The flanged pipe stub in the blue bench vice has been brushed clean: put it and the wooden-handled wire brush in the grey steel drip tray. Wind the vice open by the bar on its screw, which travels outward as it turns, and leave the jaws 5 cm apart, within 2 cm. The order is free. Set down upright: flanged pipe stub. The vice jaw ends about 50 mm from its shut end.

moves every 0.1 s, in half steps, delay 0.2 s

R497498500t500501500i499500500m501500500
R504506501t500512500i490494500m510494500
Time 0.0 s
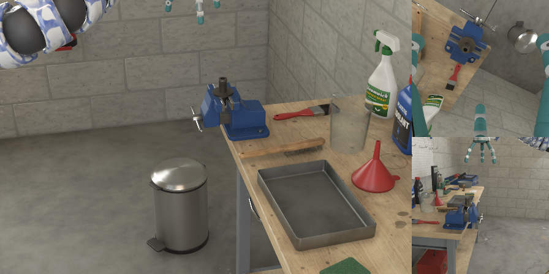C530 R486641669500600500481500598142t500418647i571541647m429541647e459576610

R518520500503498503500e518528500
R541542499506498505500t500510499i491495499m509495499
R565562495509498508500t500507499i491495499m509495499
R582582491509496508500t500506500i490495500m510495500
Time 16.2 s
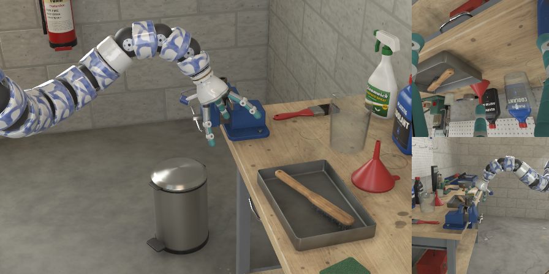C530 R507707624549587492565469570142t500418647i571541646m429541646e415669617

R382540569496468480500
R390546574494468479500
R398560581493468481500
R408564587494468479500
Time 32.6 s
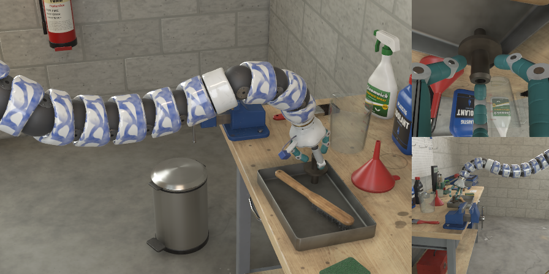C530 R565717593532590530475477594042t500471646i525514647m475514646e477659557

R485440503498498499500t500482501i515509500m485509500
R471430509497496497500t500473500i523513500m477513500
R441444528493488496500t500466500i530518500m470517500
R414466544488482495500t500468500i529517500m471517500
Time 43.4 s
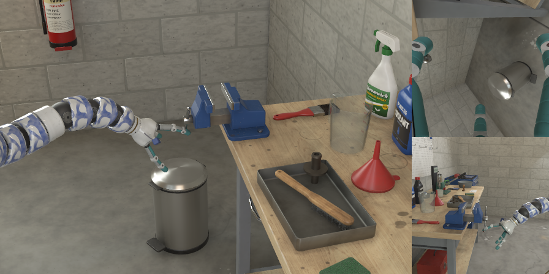C530 R463753672567566535428568509141t500428649i571541647m429541647e365707604

R490500499t500491497
R477502496t500493497
R453500491499500502500
R428496485493500505500
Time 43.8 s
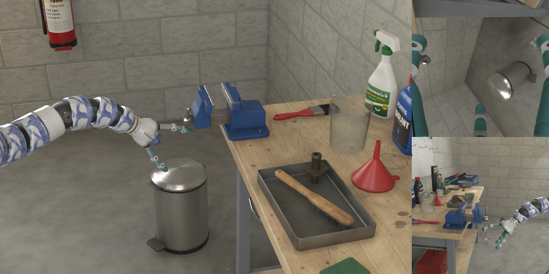C530 R463753672566566535427568509142t500419647i571541647m429541647e365707604

R422488483486500509500t500501500
R434476485480500514500t500503501
R450470491477500517500
R466474494478500516500
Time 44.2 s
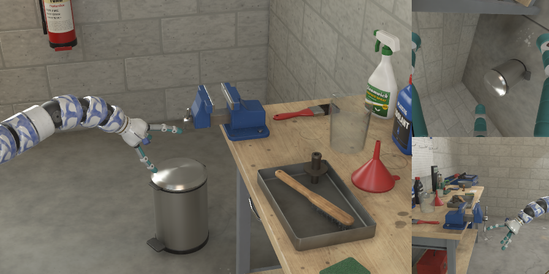C530 R453752670565569533426567507142t500415645i571541647m429541647e358706603

R479480497484500512500
R490486499
hold
hold
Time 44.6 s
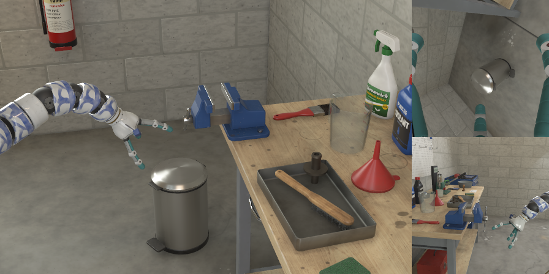C530 R446749669558577526420561499142t500417646i571541647m429541647e355701607

hold
hold
hold
hold
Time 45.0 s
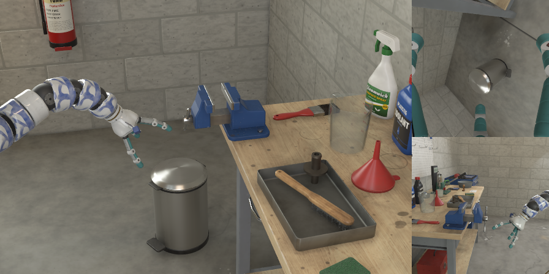C530 R446748668557578524419559498142t500417646i571541647m429541647e356700608

hold
hold
hold
hold
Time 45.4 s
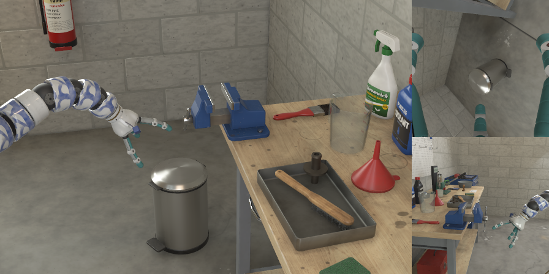C530 R446748668557578524419559498142t500417646i571541647m429541647e356700608

hold
hold
hold
hold
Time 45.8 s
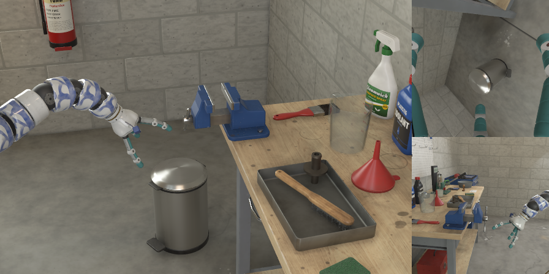C530 R446748668557578524419559498142t500417646i571541647m429541647e356700608

done
